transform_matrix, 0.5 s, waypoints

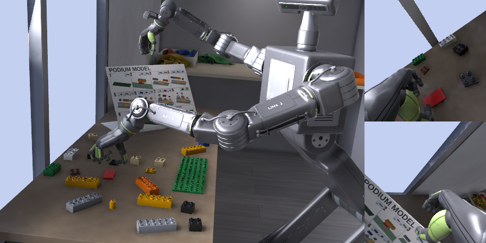R 412 -682 1064, -1 -1 -100, 50 -86 0, 42, tips 15 19 124, 21 75 125, 4 75 125, -12 76 121, -28 78 109. L 639 -55 776, 0 -1 -100, -97 23 0, 29, tips 16 -17 107, 16 -77 107, 6 -44 74, -10 -40 66, -21 -39 60. Base. Camera 763 1215 1293, -26 -93 -27, -97 25 6
right matrix: 0.865 0.502 -0.007 0.412 0.502 -0.865 -0.006 -0.682 -0.009 0.002 -1.000 1.064; gripper: 0.042; thumb: 0.015 0.019 0.124; index: 0.021 0.075 0.125; middle: 0.004 0.075 0.125; ring: -0.012 0.076 0.121; little: -0.028 0.078 0.109
left matrix: -0.235 -0.972 0.002 0.639 -0.972 0.235 -0.009 -0.055 0.008 -0.004 -1.000 0.776; gripper: 0.029; thumb: 0.016 -0.017 0.107; index: 0.016 -0.077 0.107; middle: 0.006 -0.044 0.074; ring: -0.010 -0.040 0.066; little: -0.021 -0.039 0.060
base: 0.000 0.000 0.000

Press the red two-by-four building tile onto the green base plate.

right matrix: 0.865 0.502 -0.007 0.411 0.502 -0.865 -0.006 -0.681 -0.009 0.002 -1.000 1.064; little: -0.028 0.079 0.109
left matrix: -0.234 -0.972 0.001 0.637 -0.972 0.234 -0.009 -0.055 0.009 -0.003 -1.000 0.758; gripper: 0.026; thumb: 0.016 -0.019 0.107; index: 0.016 -0.075 0.107; middle: 0.006 -0.043 0.075
